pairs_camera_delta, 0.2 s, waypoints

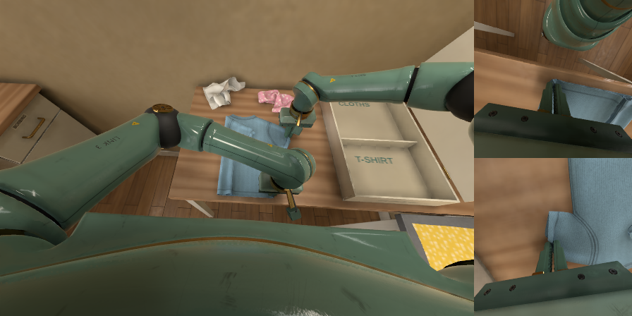R 204 -94 625, 1 45 89, -100 -5 3, 6. L 117 113 522, 0 44 90, -100 -5 2, 5. Base. Head 3 64. Camera 532, 0 -45 -90

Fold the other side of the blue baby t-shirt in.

R: position x=-2 y=+3 z=+4 grip=-3 | L: position x=-3 y=+1 z=+2 rotation rx=+0.0 ry=-0.1 rz=+0.0 grip=-3 | base forward=+0 left=+0 turn_left=+0.0
